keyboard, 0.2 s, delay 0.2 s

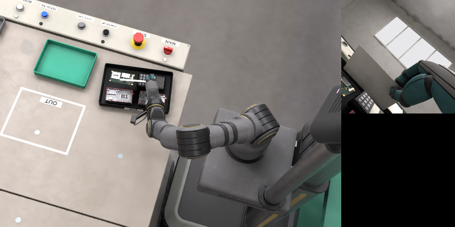R 88 1615 821, -4 74 67, -6 -67 74, 0, tips 14 36 102, 17 46 104, 3 45 104. Camera 1708, 9 91 40, 99 -10 0

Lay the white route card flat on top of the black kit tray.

> f15 s6 thumb 0 0 1
